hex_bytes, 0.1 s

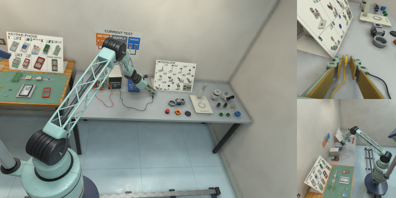R 259 1192 1360, 73 66 20, 25 1 -97, 26. Base. Camera 1940, 12 69 72, 98 -17 0

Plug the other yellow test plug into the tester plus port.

8007FB802800800800FFF800800800
